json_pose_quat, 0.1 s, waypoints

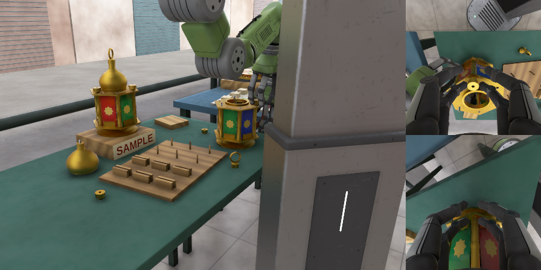R 392 -18 42, -13 35 -93, -93 -36 -1, 17, tips 19 -17 147, 18 17 147, -18 16 147, -18 -16 147. L 303 3 163, 8 8 -99, -67 75 0, 38, tips 19 27 146, 18 -27 147, -18 -19 150, -18 19 150. Base. Camera -697 400 422, 92 -19 -34, -20 -98 0
{"right": {"position": [0.392, -0.018, 0.042], "rotation": [0.109, -0.811, 0.553, 0.155], "gripper": 0.017, "thumb": [0.019, -0.017, 0.147], "index": [0.018, 0.017, 0.147], "middle": [-0.018, 0.016, 0.147], "ring": [-0.018, -0.016, 0.147]}, "left": {"position": [0.303, 0.003, 0.163], "rotation": [0.054, -0.356, 0.933, 0.023], "gripper": 0.038, "thumb": [0.019, 0.027, 0.146], "index": [0.018, -0.027, 0.147], "middle": [-0.018, -0.019, 0.150], "ring": [-0.018, 0.019, 0.150]}, "base": [0.000, 0.000, 0.000]}

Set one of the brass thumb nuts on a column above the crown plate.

{"right": {"position": [0.390, -0.019, 0.036], "rotation": [0.105, -0.811, 0.554, 0.156], "middle": [-0.018, 0.018, 0.147], "ring": [-0.018, -0.017, 0.146]}, "left": {"position": [0.305, 0.005, 0.166], "rotation": [0.054, -0.361, 0.931, 0.021], "gripper": 0.042, "thumb": [0.019, 0.028, 0.146], "index": [0.018, -0.029, 0.147], "middle": [-0.018, -0.021, 0.149], "ring": [-0.018, 0.023, 0.149]}, "base": [0.000, 0.000, -0.001]}
